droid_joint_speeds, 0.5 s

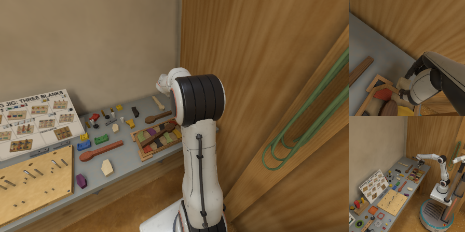R joints 16 18 100 -56 71 74, 582 -250 79, -2 10 -100, -3 -100 -9, 21, tips 21 38 177, 22 96 178, 9 64 89, -14 61 79, -31 60 72. Torso joints 469. Base. Camera 15 115 672, 66 -36 -66, -48 -88 0

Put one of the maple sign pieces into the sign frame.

[-0.24, 0.20, -0.25, 0.09, 0.22, 0.07, 0.96, 0.000, 0.000, 0.000, 0.000, 0.000, 0.000, 0.000, 0.000, 0.000, 0.000, 0.000, 0.000, 0.000, 0.000, 0.000, 0.000, 0.000, 0.000, 0.000]
